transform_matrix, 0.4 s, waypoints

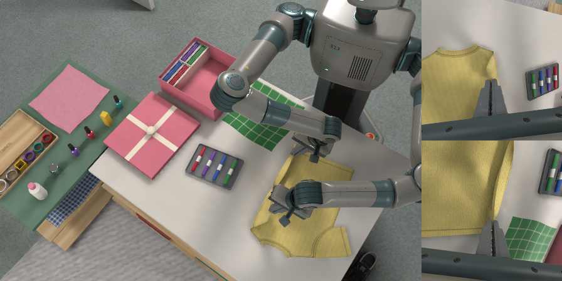R 426 -67 49, -1 -35 -94, -3 -93 35, 3. L 674 -55 102, 0 -36 -93, -4 -93 36, 3. Base. Camera 1136 56 1527, -38 -26 -89, -42 90 -8
right matrix: 0.999 -0.034 -0.005 0.426 -0.034 -0.935 -0.353 -0.067 0.007 0.353 -0.936 0.049; gripper: 0.003
left matrix: 0.999 -0.039 -0.005 0.674 -0.038 -0.933 -0.357 -0.055 0.009 0.357 -0.934 0.102; gripper: 0.003
base: 0.000 0.000 0.000

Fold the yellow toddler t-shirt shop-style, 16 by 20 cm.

right matrix: 0.999 -0.033 -0.008 0.426 -0.033 -0.879 -0.475 -0.052 0.009 0.475 -0.880 0.046; gripper: 0.000
left matrix: 0.999 -0.038 -0.004 0.675 -0.035 -0.878 -0.478 -0.007 0.015 0.478 -0.878 0.092; gripper: 0.001
